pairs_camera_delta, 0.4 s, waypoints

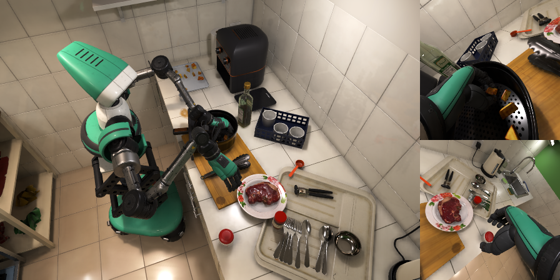R 67 146 990, 3 63 77, 81 43 -39, 54, tips 15 12 124, 21 81 126, 4 81 126, -12 82 122, -27 84 109. L 82 -14 1377, 23 71 67, -95 30 1, 16, tips 15 -31 124, 23 -61 125, 6 -63 125, -10 -43 56, -22 -42 51. Base. Camera 1123, -4 -63 -77

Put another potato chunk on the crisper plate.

R: position x=+0 y=+0 z=+0 thumb thumb_x=+0 thumb_y=+0 thumb_z=+0 index index_x=+0 index_y=+0 index_z=+0 ring ring_x=+0 ring_y=+0 ring_z=+0 little little_x=+0 little_y=+0 little_z=+0 | L: position x=+0 y=+6 z=+7 rotation rx=+0.0 ry=+0.0 rz=-0.1 grip=-15 thumb thumb_x=+1 thumb_y=-10 thumb_z=-3 index index_x=-1 index_y=+6 index_z=-2 middle middle_x=+0 middle_y=+5 middle_z=-2 ring ring_x=+0 ring_y=+1 ring_z=+0 little little_x=+0 little_y=+0 little_z=+0
